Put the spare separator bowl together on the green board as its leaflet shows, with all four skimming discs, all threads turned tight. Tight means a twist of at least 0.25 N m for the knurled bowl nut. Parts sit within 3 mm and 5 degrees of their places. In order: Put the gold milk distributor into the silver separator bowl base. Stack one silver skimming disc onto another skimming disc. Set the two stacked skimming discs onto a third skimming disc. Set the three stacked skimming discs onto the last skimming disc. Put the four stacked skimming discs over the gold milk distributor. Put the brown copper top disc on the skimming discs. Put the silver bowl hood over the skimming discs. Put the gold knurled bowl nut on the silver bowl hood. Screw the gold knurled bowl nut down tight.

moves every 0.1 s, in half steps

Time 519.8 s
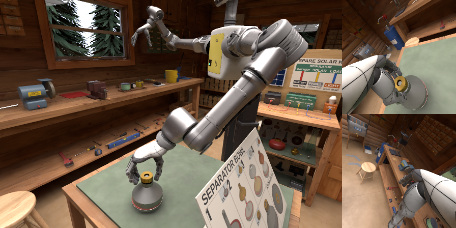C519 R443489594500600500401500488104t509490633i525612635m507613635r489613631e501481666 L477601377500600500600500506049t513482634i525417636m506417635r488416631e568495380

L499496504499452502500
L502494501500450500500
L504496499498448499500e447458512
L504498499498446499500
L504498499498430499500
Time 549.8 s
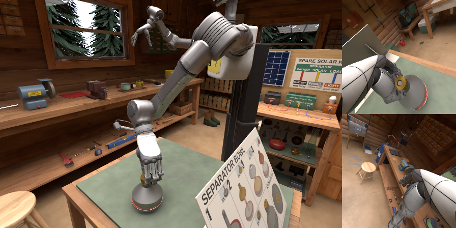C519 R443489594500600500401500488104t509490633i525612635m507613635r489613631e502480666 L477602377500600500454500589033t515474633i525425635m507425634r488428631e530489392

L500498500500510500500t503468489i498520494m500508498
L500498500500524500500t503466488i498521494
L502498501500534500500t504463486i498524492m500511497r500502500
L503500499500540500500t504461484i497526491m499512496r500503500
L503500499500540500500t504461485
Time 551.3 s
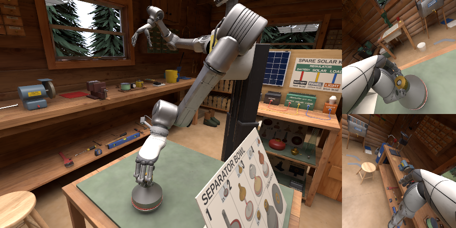C519 R444490595500600500401500488104t509490633i525612635m507613635r489613631e502480666 L477602377500600499539501592031t515473633i526425635m506426635r488431631e544485386

L502514501502534501500t503462485
L502514501503540499500t503462485
L500514500503552499500t503462485
L500514500502562501500t503462485
L502514501502566501500t504460484i497524492
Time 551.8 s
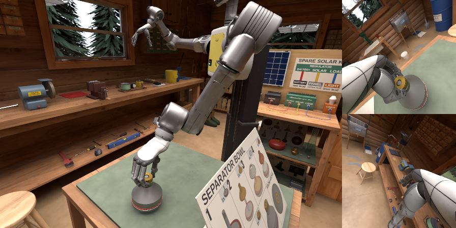C519 R444490595499600500401500488104t509490633i525612635m507613635r489613631e502480666 L477602377500600499575500566031t515473633i526426635m506426634r488431631e551484383

L502514501502566501500t504460484
L499514502502568501500t504460484
L501514504502566501500t504460484
L501514503503560499500t504461484
L506514502503552499500t504461484i496524492
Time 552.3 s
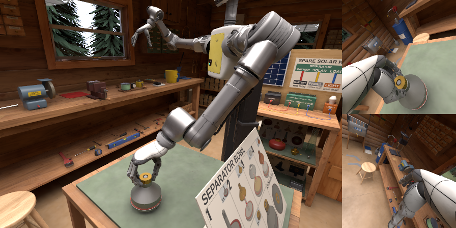C519 R443490595500600500401500488104t509490633i525612635m507613635r489613631e502480666 L476602377500600499599500515031t515473633i526426635m506426634r488431631e562491381

L508512501503532499500t504461484
Lt504461484
Lt504462485
L506512502501504498500t504462485
Lt504462485
Lt503472491i497518495m500509498
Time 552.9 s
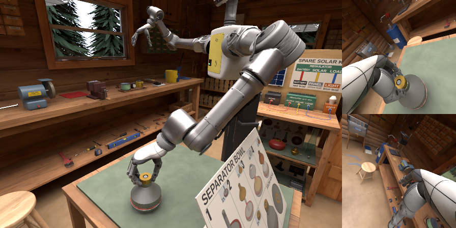C519 R443490595500600500401500488104t509490633i525612635m507613635r489613631e502480666 L477602377499600500600501506031t515472633i526425635m505425634r488431631e567496380

L506508500t501492498i499505499m500503499
L506504500t500501500i501500500m501500500
L506500500i501500500m501500500r500499500
L506496502t500501500m501500500r500498500
Lt500501500i499500500m500499500r500498500
Lt500503500i499498500m500497500r500496500
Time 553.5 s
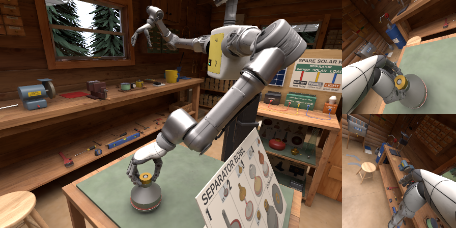C519 R443489594500600500401500488104t509490633i525612635m507613635r489613631e502480666 L477602377500600500600500505036t515474633i527421636m506422635r488429631e568495380

Lt499508500i498495499m500493500r500491500
Lt499509500i498492499m501490500r500487500
Li498493499m501492500
L500498500i500498500m501498500r500494500
L500494500t500500501i500502501m500502501
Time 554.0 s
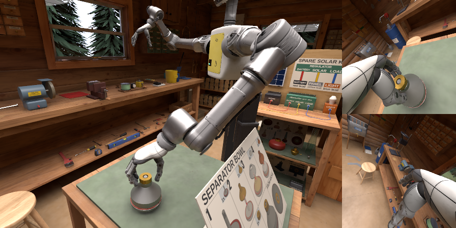C519 R443489594500600500401500488104t509490633i525612635m507613635r489613631e502480666 L477602377500600500600500505055t513483633i524413635m506412635r488416631e568495380

L502486501m500503501
L504476501m500502500
L503464503
L503450505
L506434513500502500500
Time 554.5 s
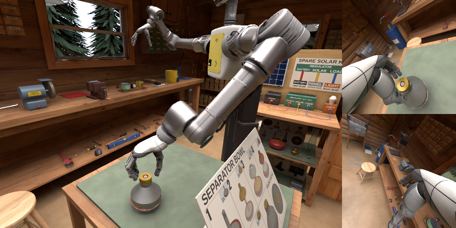C519 R443489594500600500401500488104t509490633i525612635m507613635r489613631e502480666 L477595377500600500600500505051t513483634i525415636m507415635r488415631e568488380

L511422523
L517414537500504500500
L524412548500506500500
L535422552502508501500
L542434550503508499500e535446510
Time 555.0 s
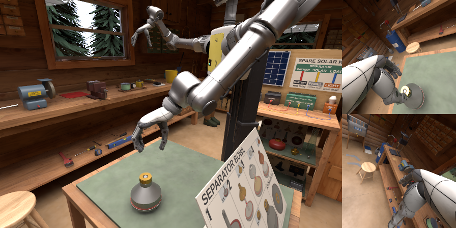C519 R443490594500600500401500488104t509490633i525612635m507613635r489613631e502480666 L482574387499600499600501501051t513483634i525415636m507415635r488415631e572466382

L542452539501506498500e533464507
L535470529501504498500
L520486517
L508494509
hold
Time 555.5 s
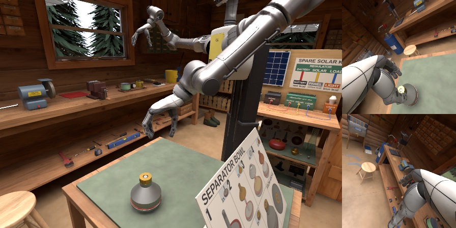C519 R443489594500600500401500488104t509490633i525612635m507613635r489613631e502480666 L489567393499600500600501497051t513483634i525415636m507415635r488415631e579461383

L501498503
hold
hold
L503496503
L503494503
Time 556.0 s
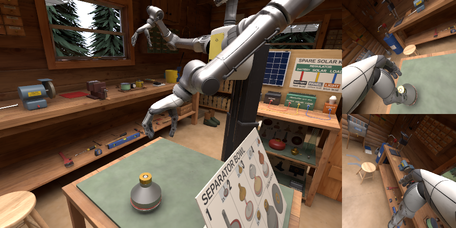C519 R443489594500600500401500488104t509490633i525612635m507613635r489613631e502480666 L489567393500600500600500497051t513483634i525415636m507415635r488415631e579461383

hold
hold
hold
hold
hold
